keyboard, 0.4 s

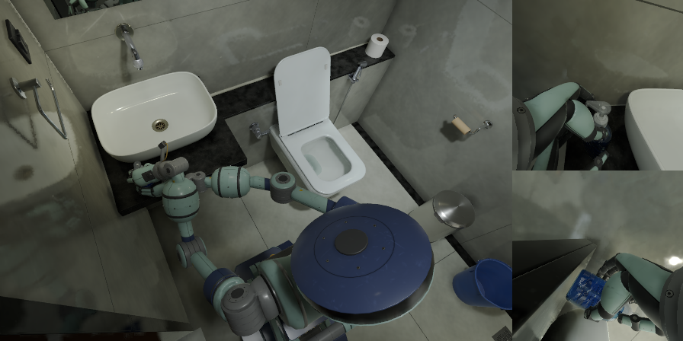R -373 1045 525, -80 13 59, -59 2 -81, 63, tips 15 9 125, 21 86 125, 4 87 126, -13 86 122. L -379 978 527, -37 75 55, 83 0 56, 31, tips 16 -26 126, 24 -66 126, 6 -78 126, -10 -40 66. Camera 1094, 5 87 48, 100 -6 0

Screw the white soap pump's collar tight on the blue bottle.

R> x15 L> a1 w1 e6 x19 thumb 3 -25 -11 index -2 14 -5 middle 0 15 -5 ring 0 0 -5
